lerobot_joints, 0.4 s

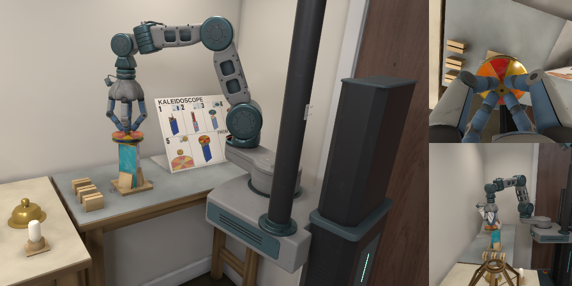R joints 12 -49 15 92 1 73 165, 530 200 210, 0 0 -100, -61 -79 0, 19, tips 0 -17 156, 21 0 156, 0 20 156, -17 0 156. Torso joints 547. Base. Camera -386 740 518, 65 -69 -32, -71 -70 7
{"j1.pos": 11.7, "j2.pos": -49.2, "j3.pos": 14.9, "j4.pos": 92.5, "j5.pos": 0.7, "j6.pos": 72.5, "j7.pos": 164.7, "grip.pos": 12, "thumb_x.pos": 0.0, "thumb_y.pos": -17.3, "thumb_z.pos": 156.4, "index_x.pos": 21.1, "index_y.pos": 0.0, "index_z.pos": 156.4, "middle_x.pos": 0.0, "middle_y.pos": 20.2, "middle_z.pos": 156.1, "ring_x.pos": -16.6, "ring_y.pos": 0.0, "ring_z.pos": 155.8, "t1.pos": 547.3, "forward.pos": 0.0, "left.pos": 0.0, "turn_left.pos": 0.0}

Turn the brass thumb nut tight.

{"j1.pos": 11.8, "j2.pos": -49.3, "j3.pos": 15.0, "j4.pos": 92.3, "j5.pos": 0.7, "j6.pos": 72.7, "j7.pos": 163.0, "grip.pos": 3, "thumb_x.pos": 0.0, "thumb_y.pos": -14.8, "thumb_z.pos": 154.9, "index_x.pos": 16.1, "index_y.pos": -0.5, "index_z.pos": 154.4, "middle_x.pos": -0.5, "middle_y.pos": 15.7, "middle_z.pos": 153.6, "ring_x.pos": -12.6, "ring_y.pos": -0.5, "ring_z.pos": 153.3, "t1.pos": 547.4, "forward.pos": -0.1, "left.pos": 0.0, "turn_left.pos": 0.0}
